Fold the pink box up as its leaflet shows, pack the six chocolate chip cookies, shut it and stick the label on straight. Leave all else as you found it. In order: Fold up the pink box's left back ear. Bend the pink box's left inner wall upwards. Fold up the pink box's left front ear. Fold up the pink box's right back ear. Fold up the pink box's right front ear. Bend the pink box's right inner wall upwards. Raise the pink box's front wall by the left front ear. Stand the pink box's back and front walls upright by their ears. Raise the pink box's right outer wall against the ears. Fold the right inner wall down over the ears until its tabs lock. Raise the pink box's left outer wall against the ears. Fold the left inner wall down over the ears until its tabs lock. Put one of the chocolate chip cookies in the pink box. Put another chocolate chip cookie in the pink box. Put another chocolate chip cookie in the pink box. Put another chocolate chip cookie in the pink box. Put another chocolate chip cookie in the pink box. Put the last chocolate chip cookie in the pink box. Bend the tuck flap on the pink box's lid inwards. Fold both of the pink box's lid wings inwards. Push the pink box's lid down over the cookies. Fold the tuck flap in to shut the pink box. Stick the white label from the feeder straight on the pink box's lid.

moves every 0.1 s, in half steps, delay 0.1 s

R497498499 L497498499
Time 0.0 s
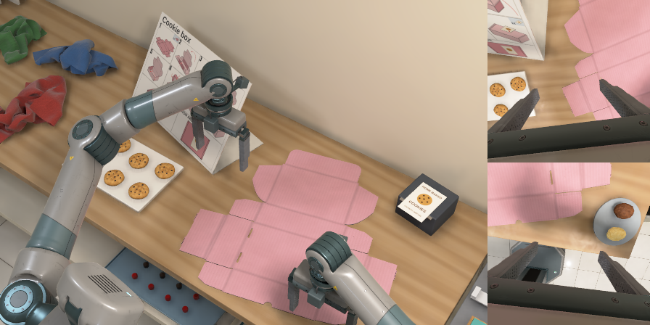C548 R533865456500600500582500443128e579835396 L476849568500600500582500443128e400816552

R497496499 L497496499
R497486499e499492503 L497488499e504490499
R497474499e499478503 L497474499e504478499
R497460499e501464502 L497460499e504464500
R497450499e499454503 L497448497e504454500
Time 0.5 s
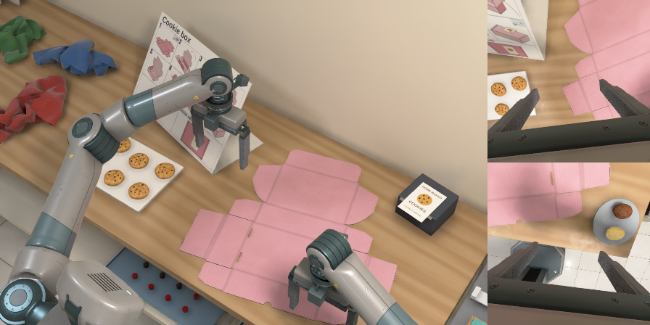C548 R533862456500600500582500443128e579832396 L476845568500600500582500443128e400812552

R497438499e500446504 L497438497e506444498
R497434499e500444504 L497436499e507442497
R497438499e500446504 L497440499e507444497
R497444499e500450504 L497444499e506448498
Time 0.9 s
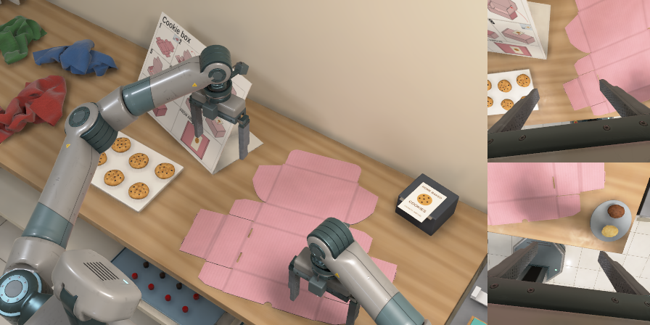C548 R533851456500600500582500443128e579822397 L476835568500600500582500443128e400802552

R497450499e499454503 L497448499e504452499
R497452499e499456503 L497450499e504454500
R497446499e499452503 L497446499e506452500
R497444499e499448503 L497444499e506448500
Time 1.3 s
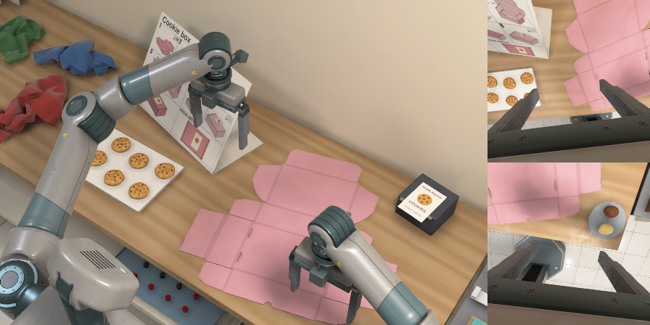C548 R533843456500600500582500443128e579813397 L476826568500600500582500443128e400794552

R497442499e499446503 L497442499e504446499
R497444499e499448503 L497444499e504446499
R497444499e499450503 L497446499e504448499
R497446499e499450503 L497448499e504450499
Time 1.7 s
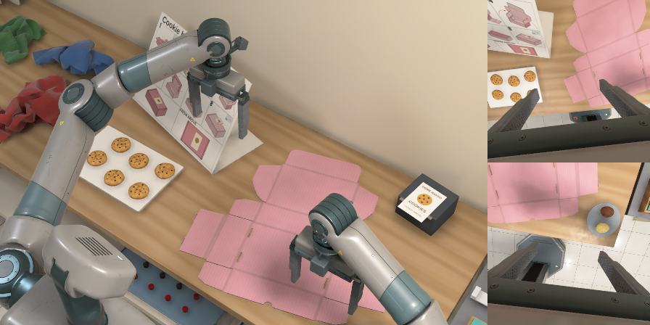C548 R533833456500600500582500443128e579804397 L476817568500600500582500443128e400784552

R497448499e499452503 L497448499e504452500
R497448499e499452503 L497448499e504452500
R497444499e499450503 L497444499e504448500
R497442499e499446503 L497442497e504446499
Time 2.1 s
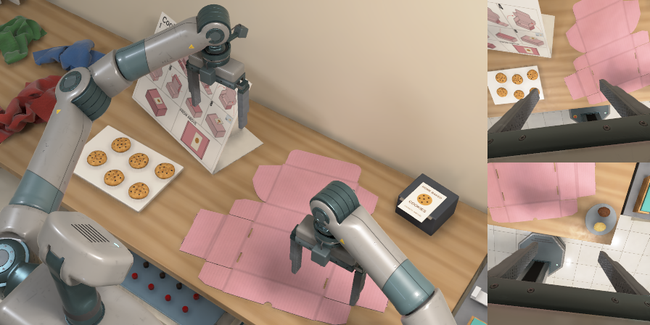C548 R533824456500600500582500443128e579795397 L476808568500600500582500443128e400775552

R497446499e499448503 L497446497e504448499
R497454499e500456500 L497454497e504456500
R497466499e500466500 L497468499e503466501
L497480499
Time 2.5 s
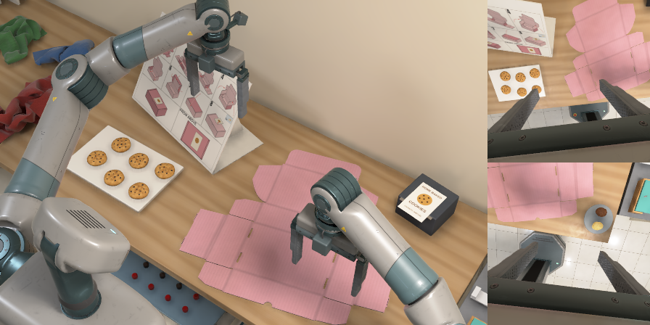C548 R533816456500600500582500443128e579786396 L476800568500600500582500443128e400767552

hold
hold
hold
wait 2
L497498499 B499495503
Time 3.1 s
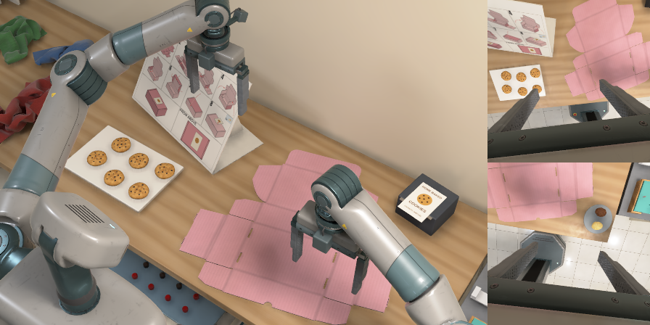C548 R533815456500600500582500443128e579785396 L476799568500600500582500443128e400766552

B498484510
B497469520
B497456528
B496446534
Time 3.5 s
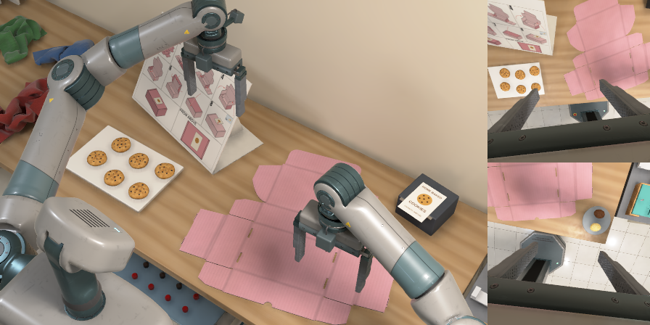C548 R537815455500600500585499447128e588785397 L475799564500600500585500447128e401766544

B496439538
B496435542
B496434542
B496437540
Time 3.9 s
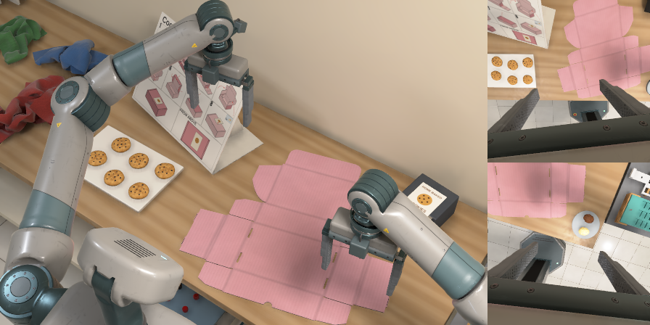C548 R552815453500600500590500457128e608785402 L478799554500600500590500457128e405766526

B496444536
B496453531
B497464523
B498478514
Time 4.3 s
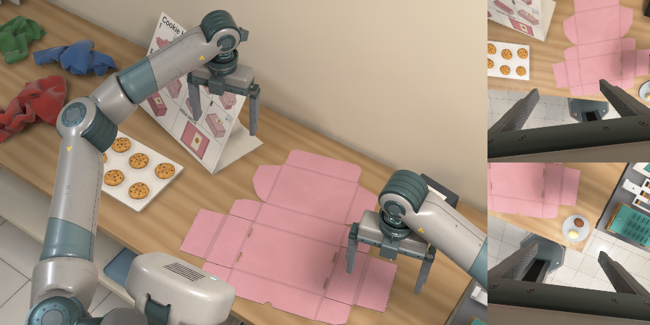C548 R564815452500600500594500465128e623785407 L481799546499600500594501465128e410766512

hold
hold
hold
hold
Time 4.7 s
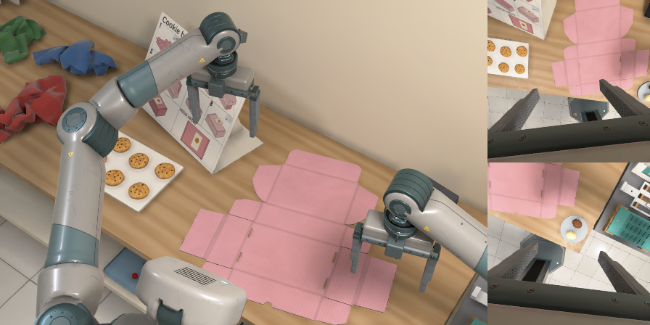C548 R563815453500600500594500466128e624785408 L479799546500600500594500466128e410766511

hold
hold
hold
hold
